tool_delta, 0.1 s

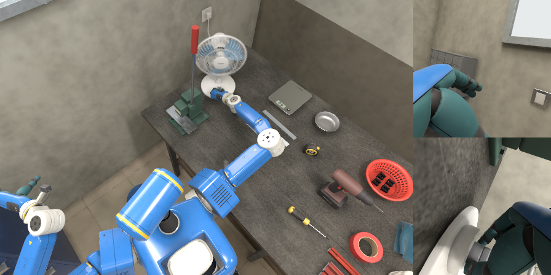R 72 1133 968, 12 44 89, -99 0 14, 14, tips 15 26 124, 15 64 125, 6 45 63. L -631 796 287, -39 44 81, 91 34 25, 96, tips 15 12 123, 21 -106 124, 4 -106 125. Base. Camera 2161, 0 87 50, 100 0 0

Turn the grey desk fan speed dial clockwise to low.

R499501499516500508486t503532488i507466484m500500500 L500500499500500500500 B500500500
